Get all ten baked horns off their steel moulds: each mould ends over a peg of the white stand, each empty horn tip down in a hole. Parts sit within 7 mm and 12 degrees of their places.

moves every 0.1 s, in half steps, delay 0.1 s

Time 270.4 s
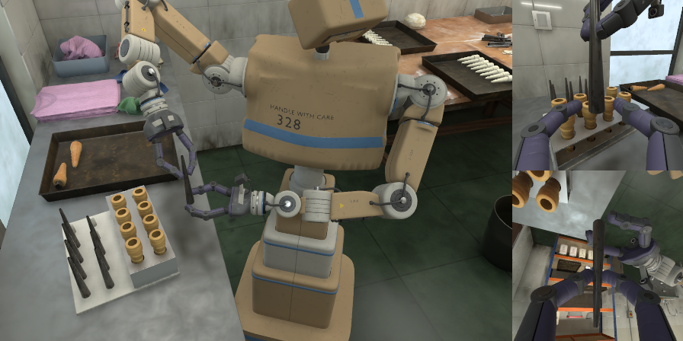C539 R455645428541574446581498558007t500488646i500512646e422574522 L461668428400501508508497600038t500527646i500473646e587670430

R414474504496522503500 L549496497
R398482504496528503500 L554496497
R390494502496532503500 L542498498
R389506504498534504500e495510513 L520498501
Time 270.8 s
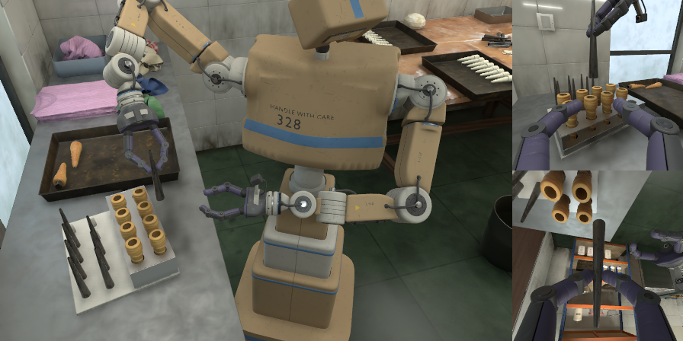C539 R433642428528572437591500541007t500488646i500512646e420577530 L471668427400501507507496600038t500527646i500473646e597672429

R390518507501538503500e496506507
R392528510501544503500
R403538512501546503500
R417548515502548501500
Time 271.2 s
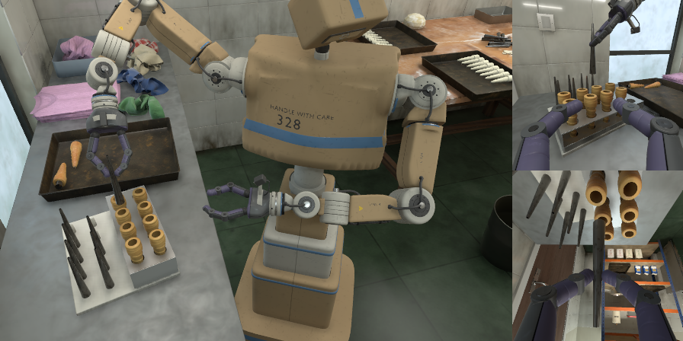C539 R409648430508573432599501512007t500488646i500512646e418580531 L471668427400501508508496600038t500527646i500473646e597672429

R430556517503548499500
R442562519503546499500
R454566518502542501500e482518479
R461570518500540500500
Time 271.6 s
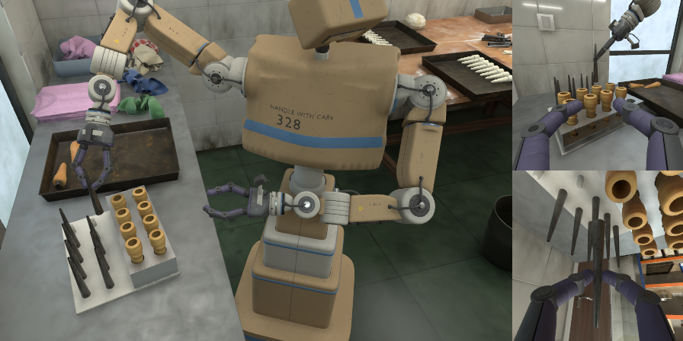C539 R394662433485574434598500479007t500488646i500512646e415584529 L471668427400501508508497600038t500527646i500473646e597672429

R469572515500536500500
R475572514500526500500
R481554510500516500500
R492522507500508500500
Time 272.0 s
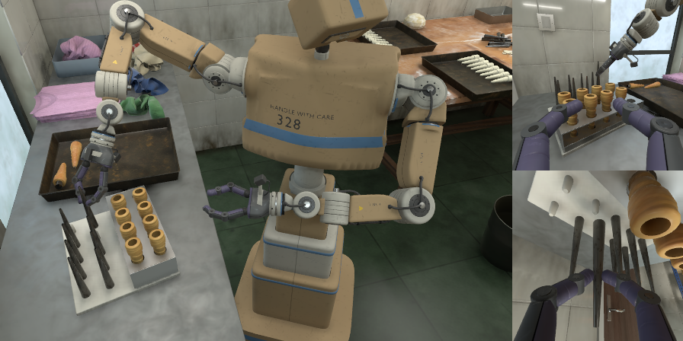C539 R387678436473574438591500459007t500488646i500512646e409593525 L471668427400501508508496600038t500527646i500473646e597672429

hold
hold
hold
R504500502
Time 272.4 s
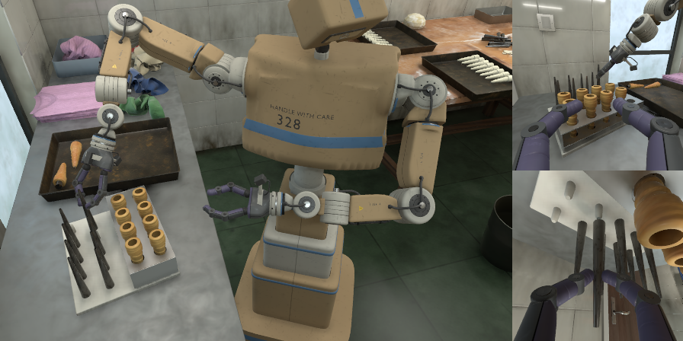C539 R387678436472574439591500458007t500488646i500512646e409593525 L471668427400501508508497600038t500527646i500473646e597672429

R501506503
R501526503
R503544504 L502496501497500501500
R503540504498502499500e486536492 L501496503477498501500
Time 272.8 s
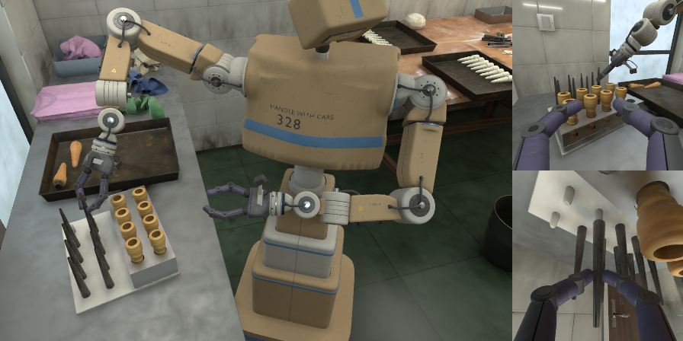C539 R387684436472574439591500458007t500488646i500512646e407598524 L471667427400501508508497600038t500527646i500473646e597672429

R503528504e490524493 L501494507457498500500
R504512502 L504492509448498499500
Rt500504498i500494498 L503494511445498500500e499482486
Rt500501499i500498499 L501492512448498499500e495480484
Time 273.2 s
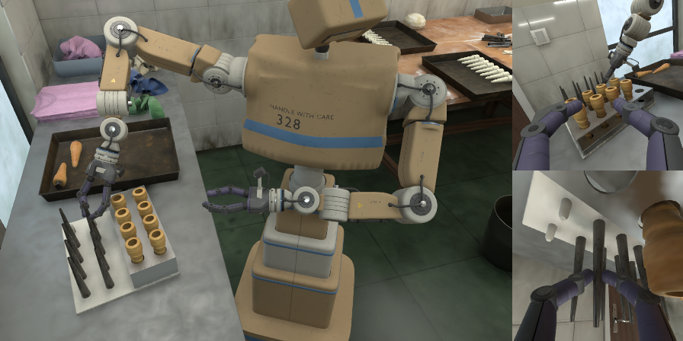C539 R387689436472574438591499458007t500488646i500512646e406601524 L471667429400503505506533594038t500527646i500473646e598669426

R502490505502500501500t500499500i500501500 L499492511446498498500e492480485
R503468520505498503500t500497500i500503500 L498492512448500499500e492482489
R504446539513496505500t500495500i500505500 L498492512446500498500e490480488
R495446561528490506500t500493500i500507500 L500492513446500498500
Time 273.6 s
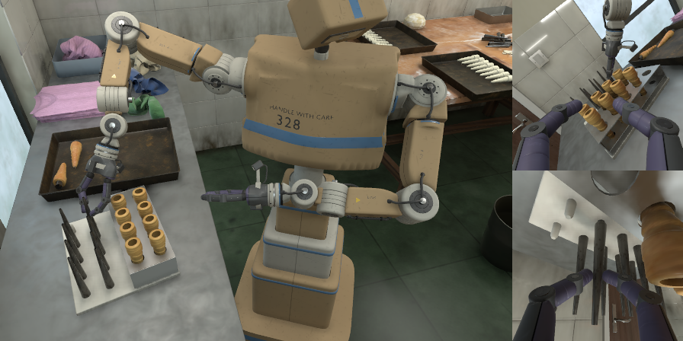C539 R387683440471576442591503459013t500485646i500515646e409593525 L470666431400506502506568573038t500527646i500473646e597665423

R481464574541486508500 L500494513447500497500
R468480581547482509500t500495500i500506500 L496492512447500497500
R458494582548478508500t500495500i500506500 L493492512447502497500
R453504579546476507500t500494500i500506500 L493492512447502497500e484470487
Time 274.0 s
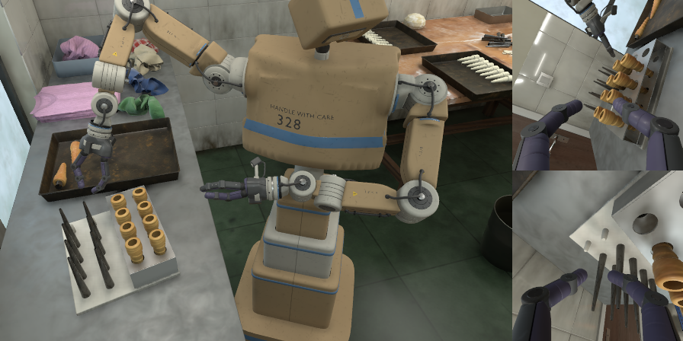C539 R381679457472589465595519475028t500477646i500522647e416581523 L469665433400509500508591542038t500527646i500473646e594661421

R449510577546474504500t500494500i500506500 L493494512446502496500
R445512573539476503500t500494500i500506500 L491494513446502496500
R442514571537476504500 L488494514446504494500
R434518572536476505500e491514450 L484494514446504494500
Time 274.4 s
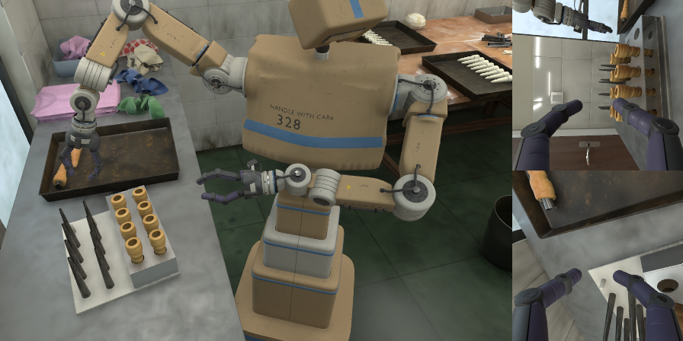C539 R368683474475596489597526501042t500470646i500529647e416580515 L466664436401512498512599501038t500527646i500473646e590655419

R428520570533478506500e486524450 L480494512450504496500
R422526569530482507500 L487496507468502496500
R418532569528484511500
R427538561521490511500
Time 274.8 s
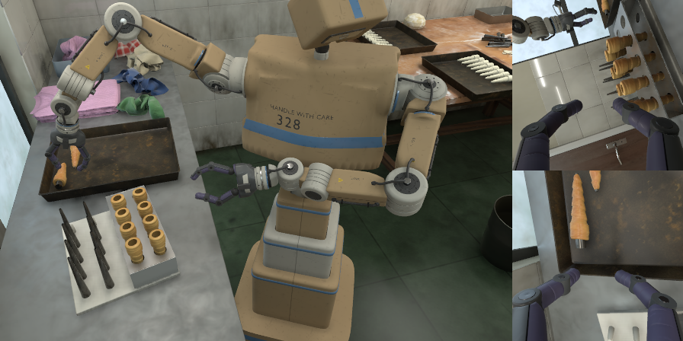C539 R350689489471595507594527521043t500470646i500530647e412587506 L463664437401514496515596476038t500527646i500473646e586651419

R442540548512498511500
R467526528
R492508511
R504496502501500503500
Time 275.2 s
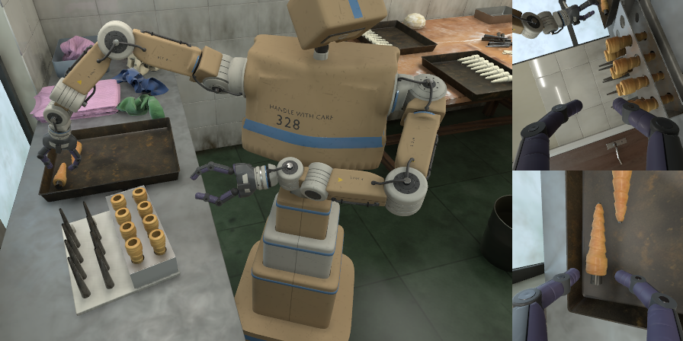C539 R342695496467593512592530524043t500470646i500530647e409595505 L463664437401514496515596477038t500527646i500473646e586651419

hold
L502498501
hold
hold
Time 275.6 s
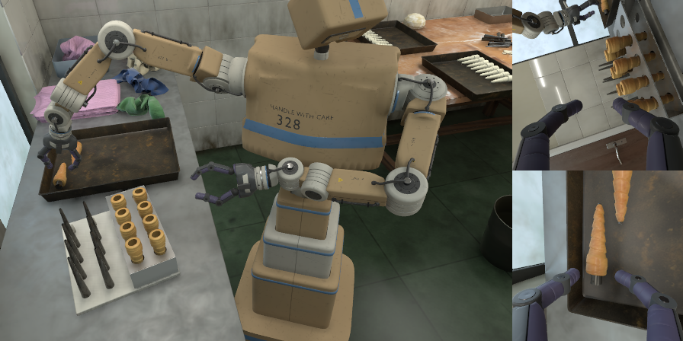C539 R342695496466593513592530524043t500470646i500530647e409594504 L463664437401514496515596477038t500527646i500473646e586651419

hold
R504496502
hold
hold
R497510505
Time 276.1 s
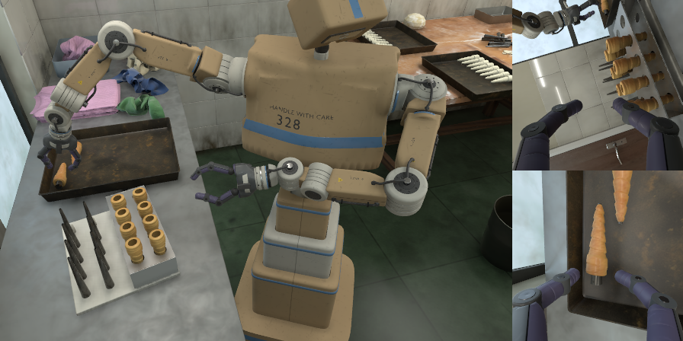C539 R342695496466593513592531524043t500470646i500530647e409595504 L463664437401514496515596477038t500527646i500473646e586651419

R489528508
R486532509
R490524506
R493522505
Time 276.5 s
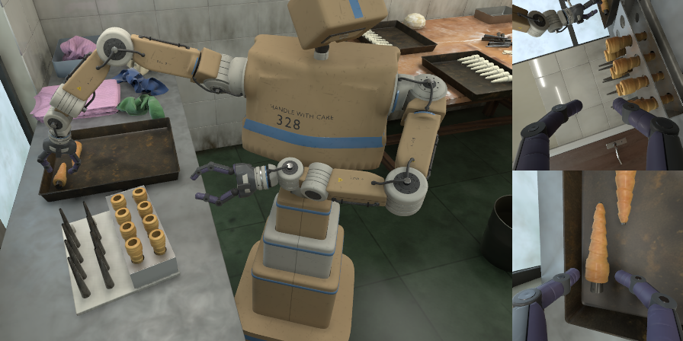C539 R339701497466593513592530524043t500470646i500530647e406601504 L463664437401514496515596477038t500527646i500473646e586651419

R494528508
R494528508
R494520503
R496508503
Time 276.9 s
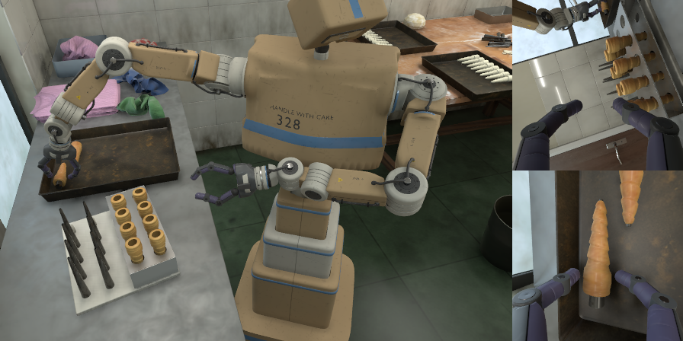C539 R337708498466593513592530524043t500470646i500530647e405607503 L463664437401514496515596477038t500527646i500473646e586651419

R501500503t500502500i500498500
Rt500505500i500495500
hold
Rt500504500i500495500
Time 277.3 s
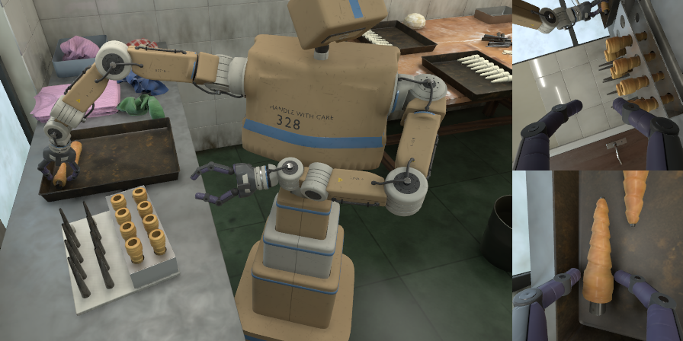C539 R336709498466593513592530524037t500473646i500527646e405608503 L463664437401514496515596477038t500527646i500473646e586651419

Rt500504500i500495500
Rt500504500i500495500
Rt500499500i500499500
Rt500503499i500495498
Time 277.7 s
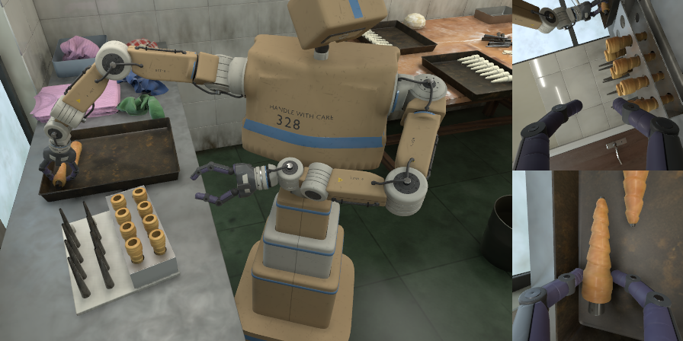C539 R336709498466593513592530524031t500476646i500524647e405608503 L463664437401514496515596477038t500527646i500473646e586651419

Rt500506498i500491497
R515476497499500497500
R531450489498502495500i500492498
R550428479498508492500
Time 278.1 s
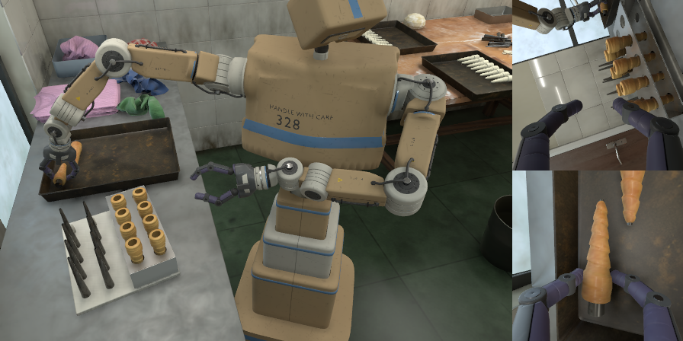C539 R339705496468594512593529524028t500477645i500522646e406603504 L463664437401514496515596477038t500527646i500473646e586651419

R569418469499514486500i500492498
R582420462497518480500
R592426456494522477500
R597434454494522477500e531450489
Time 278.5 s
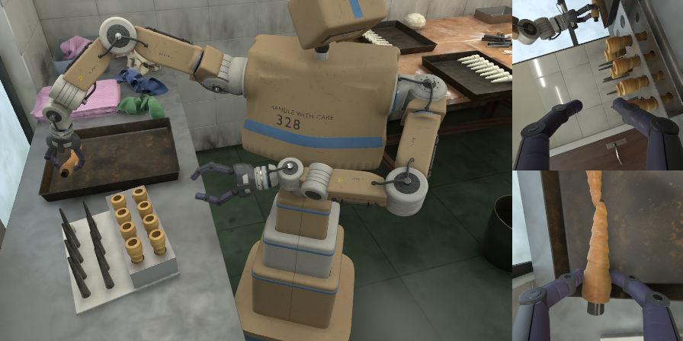C539 R356688488481597512598518511027t500477645i500521646e412588504 L463664437401514496515596477038t500527646i500473646e586651419

R598442453493522476500e530456491
R602450450493520476500e524466502
R604454449491518475500e519472508
R606460450491516475500
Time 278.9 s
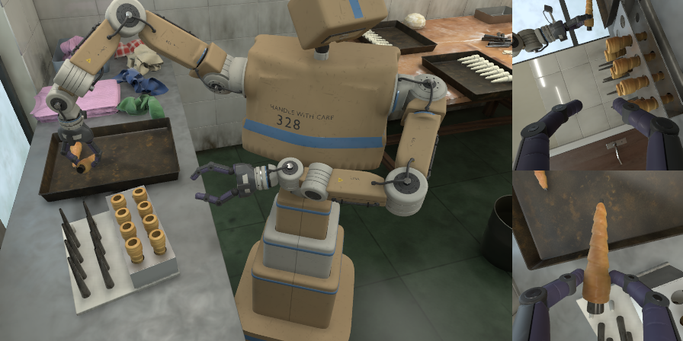C539 R377678478499600508600501495026t500477645i500521646e418579506 L463664437401514496515596477038t500527646i500473646e586651419

R607466448489512474500t500506499i500493498e504492518
R610470448490508472500e494504520
R609474449491504470500
R612476447492500468500
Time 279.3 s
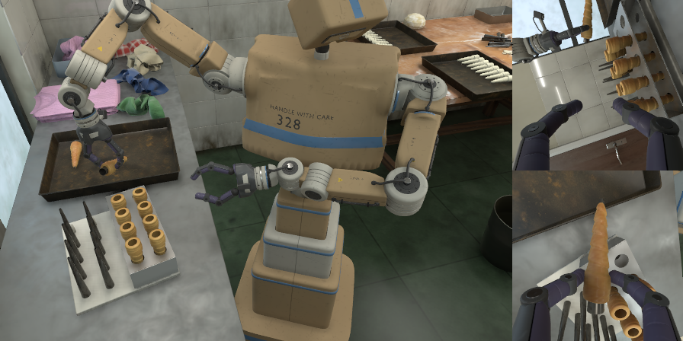C539 R401672466518598500598482490025t500478646i500521646e419577511 L463664437401514496515596477038t500527646i500473646e586651419

R612480449493496467500
R613484450494492465500
R612488451497486464500
R607490453498482465500i500492498
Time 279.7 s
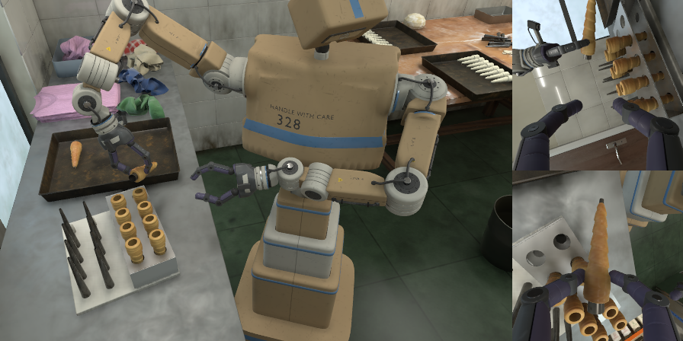C539 R424669455541591499591459496025t500479646i500521646e417580508 L463664437401514496515596477038t500527646i500473646e586651419

R609490454500478466500
R603490460501474473500
R594488469500472479500
R562490481499480488500
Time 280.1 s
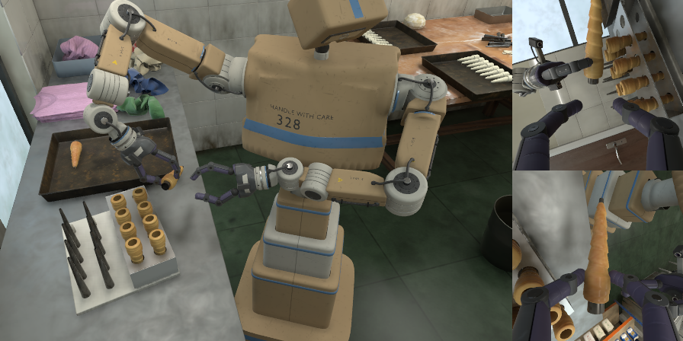C539 R446667447556582510581443512025t500479646i500520646e417583497 L463664437401514496515596477038t500527646i500473646e586651419

R529494493
hold
hold
R502496501499500497500
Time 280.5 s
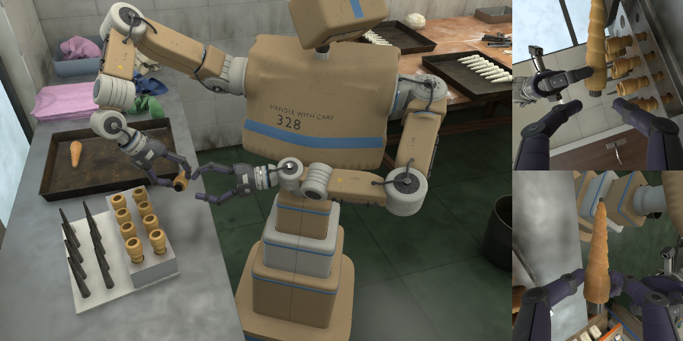C539 R449666446558581512579441515025t500479646i500520646e417584495 L463664437401514496515596477038t500527646i500473646e586651419

hold
L490496502495506502500
L474494502490510502500
L469496504491508500500
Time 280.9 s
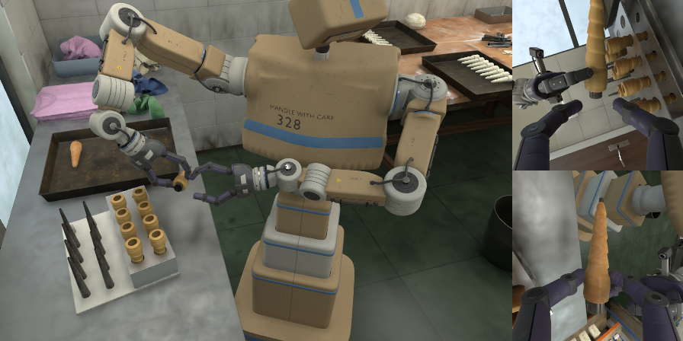C539 R450666445559580511579440515024t500479646i500520646e417584495 L460664437401514499513595473038t500527646i500473646e583650419

L470498502496504500500
L472500501
L473502504
L480500503e476494510
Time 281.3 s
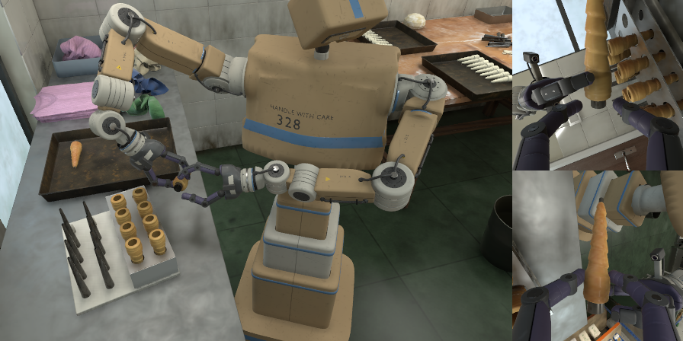C539 R449666445559580511579440515024t500479646i500520646e417584495 L453664437401514501513595471038t500527646i500473646e577649422

Lt500497500i500502500
Lt500494500i500505500
hold
Lt500494500i500505500
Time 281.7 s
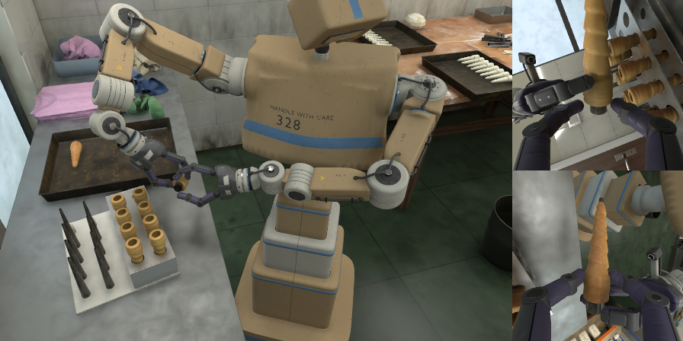C539 R450666445559580512579440515024t500479646i500520646e417584495 L451665437401514501513595471029t500523646i500477646e576649422

Lt500494499i500505500
Lt500494499i500505500
Lt500494499i500505500
Lt500495500i500505500
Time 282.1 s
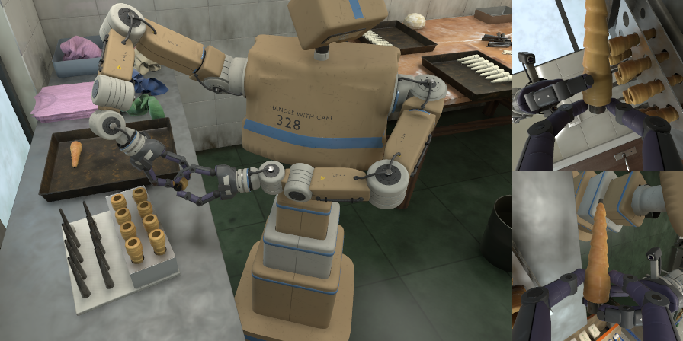C539 R449666445559580512579440515024t500479646i500520646e417584495 L451665437401514501513595471019t500517646i500482647e576649422

Lt500499499i500502499
Lt500493497i500511496
Lt500490495i500516493
Lt500493497i500511496
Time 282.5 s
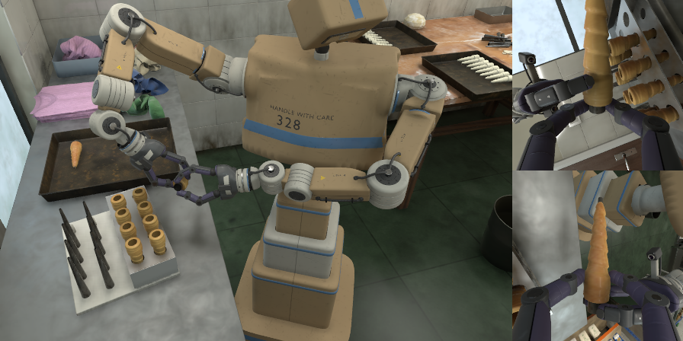C539 R449666445559580511579440515025t500479646i500520646e417584495 L451665437401514501513595471016t500516646i500484646e576649422

Lt500493498i500509497
R503498506 L502496496
R503500511 L503492486
R504502518t500506498 L502488471
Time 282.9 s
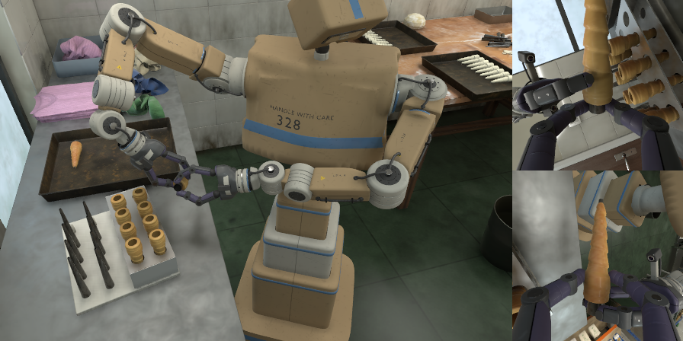C539 R450667446559580511579440515024t500479646i500520646e417584496 L451664436401514501513595471016t500516646i500484646e576648422

R505504525 L501486464
R504506531 L500482453
R503506536 L500478441
R504508539 L500476436
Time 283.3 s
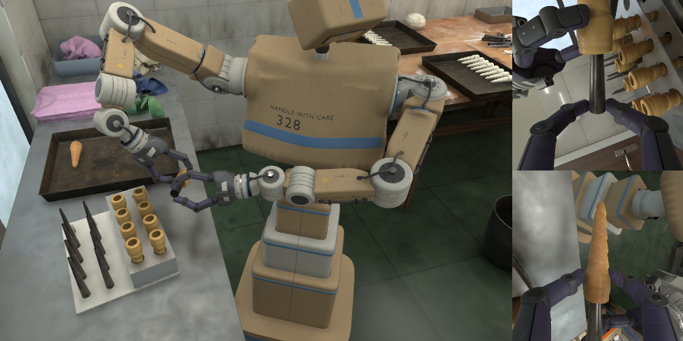C539 R450669452559580511579440515024t500479646i500520646e415585501 L451661425401514501513595471016t500516646i500484646e577645421

R504508539 L499478438
R483504536495508497500 L501482455
R456496531489516492500 L502490483e493488501
R447492526482518491500 Le495492502
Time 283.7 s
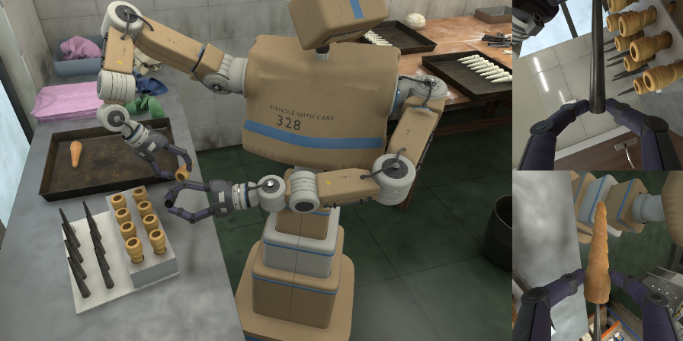C539 R445670459562579504578438513024t500479645i500520646e411588512 L450658415401514501513595471016t500516646i500484646e576642420

R453492520480514491500
R462492516479510493500
R467490512478510495500
R469490511479508498500
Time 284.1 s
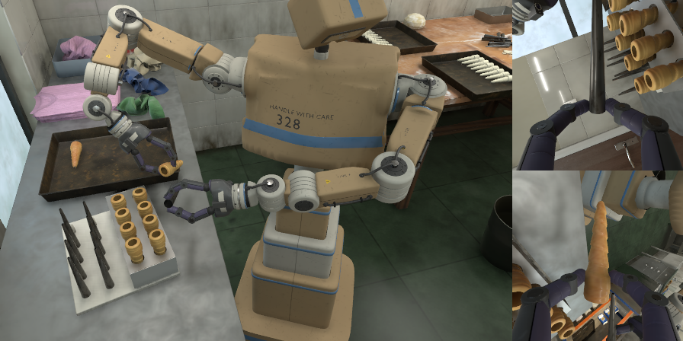C539 R436668462566574485575436516024t500479645i500520646e409595527 L450658415401514501513595471016t500516646i500484646e576641420

R472492510479506498500
R472492510478506499500
R470492509477508501500
R471492507475508505500
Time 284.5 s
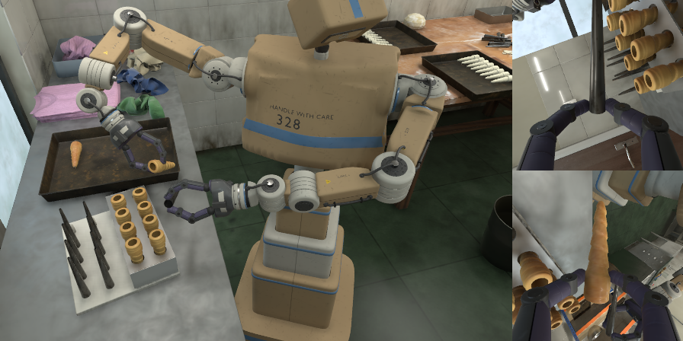C539 R428667463566569469575438523024t500479645i500520646e410598537 L450658415401514501513595471016t500516646i500484646e576641420

R471492507474508506500
R468492505471510507500
R464492503468510510500
R461492502466510513500
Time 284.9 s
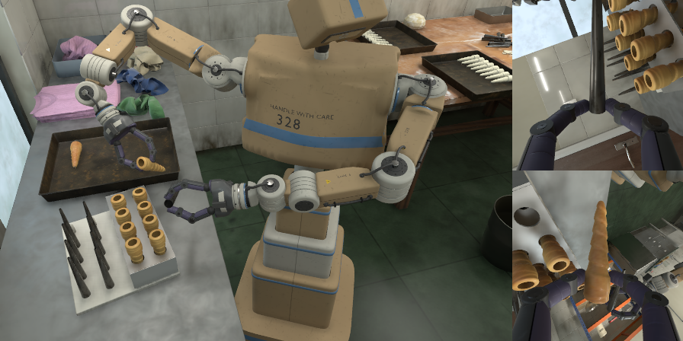C539 R420666463559563450580448530024t500479645i500520646e413600547 L450658415401514501513595471016t500516646i500484646e576641420

R459492501464512517500
R458494498462514520500
R457496495460514524500
R456500493459516526500
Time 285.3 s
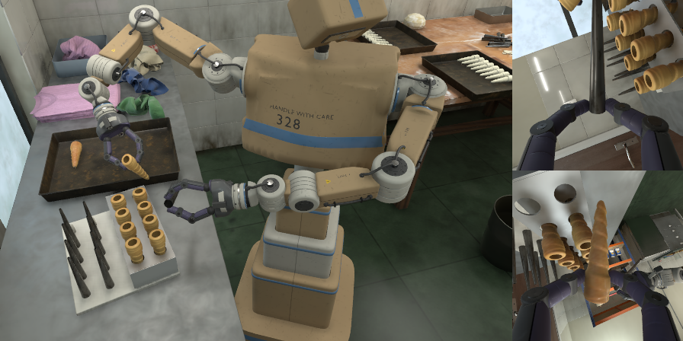C539 R410665462545553428589470534024t500479645i500520646e417603555 L450658415401514501513595471016t500516646i500484646e576641420

R456504493463518528500
R457510491467518528500
R456518490471518525500
R470516493482514517500
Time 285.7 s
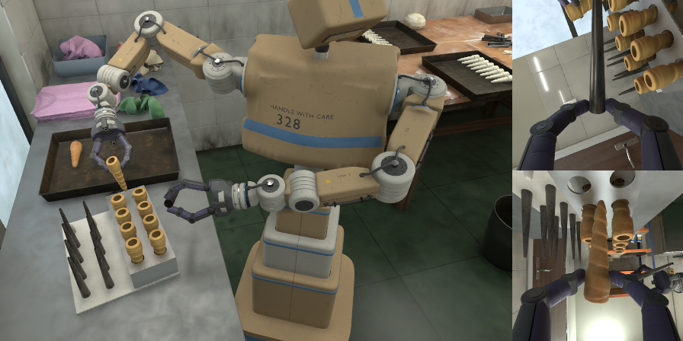C539 R399668459526539412596497527024t500479645i500520646e418610560 L450658415401514501513595471016t500516646i500484646e576641420

R489506499494506508500
hold
hold
hold
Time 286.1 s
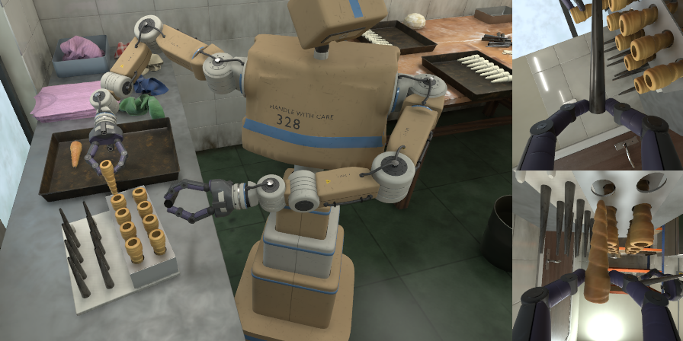C539 R397669459522537410597501524024t500479645i500520646e418611560 L450658415401514501513595471016t500516646i500484646e576641420

hold
hold
L503498504
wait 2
R504510500496500498500 L504496505519500503500
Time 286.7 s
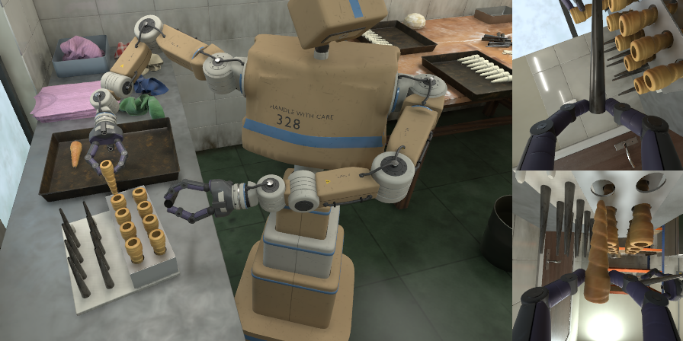C539 R397669459522537410597501524024t500479645i500520646e418611560 L450658416401514501513595471016t500516646i500484646e576642420

R504524500494500499500 L506496506537500504500
R502534501 L508498506543502505500
R502540501 L509498509543502505500
R504550502 L508498511543502505500
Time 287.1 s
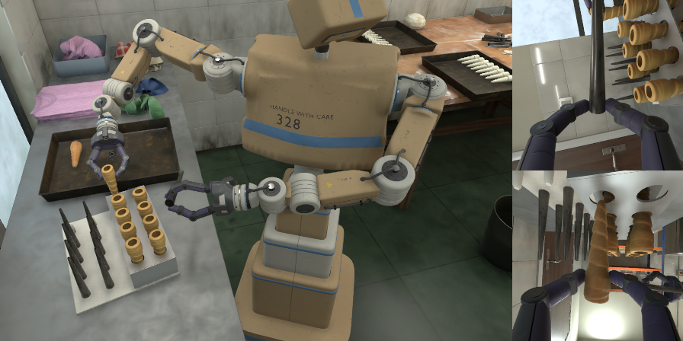C539 R397675458522535409597501524024t500479645i500520646e415616558 L451658417401510505510599496016t500516646i500484646e577647421

R504556502 L510498512543504505500i500508498
R504550502 L510500510544504503500
R502536501t500504499i500494499 L509498509542504502500
R502516501t500501500i500498500 L510498512542506502500e499512506
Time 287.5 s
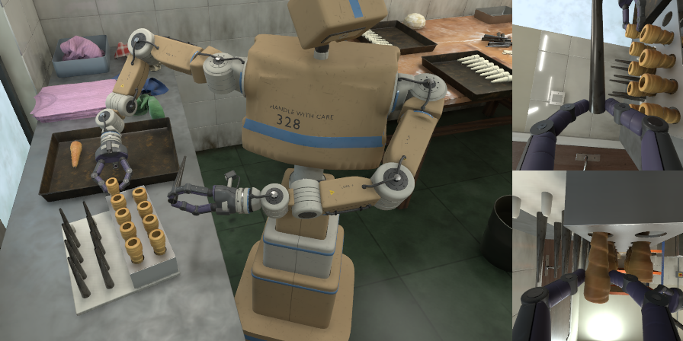C539 R398687458523535409597501524024t500479645i500520646e412621553 L452659419401506510508596528016t500516646i500483646e578652423

Rt500499500i500501500 L510498512543506500500
R504496502t500497500i500503500 L510498510541506499500
Rt500495500i500505500 L510498512543506500500
Rt500490500i500511500 L510498512543506500500
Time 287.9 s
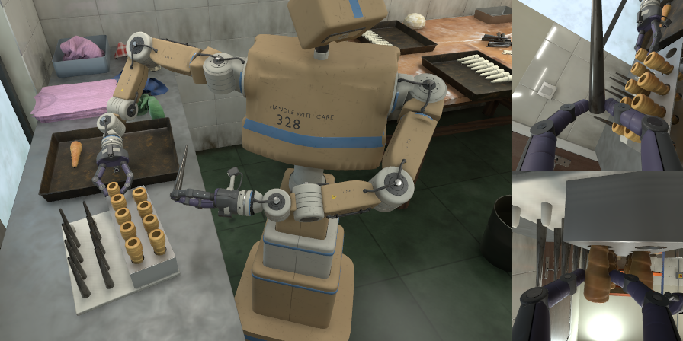C539 R398688458522535409597501524029t500477646i500523647e412621553 L454659421401501515510581557016t500516646i500483647e579656424

R503490504t500492500i500508500 L510498512541506499500
R504464509498504504500 L510498512541508499500
R508434511494506508500 L510498512541508499500
R517412502491502513500 L511496513542508498500
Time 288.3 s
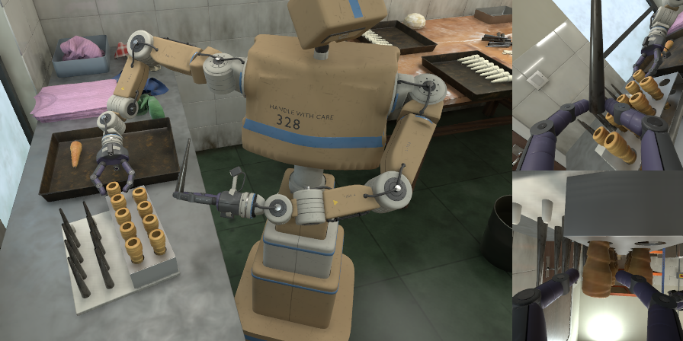C539 R398683459520534408597503522046t500468646i500531647e415617557 L455659423402496520514559580016t500516646i500483647e579660427

R527400487490498515500i500499500 L510498512540508497500
R538398475487494516500t500503500i500494499 L510500512540510497500
R550400470488490514500t500504500i500495500 L510498512540510497500
R560408469491488509500t500504500i500495500e516484513 L510498512539510496500
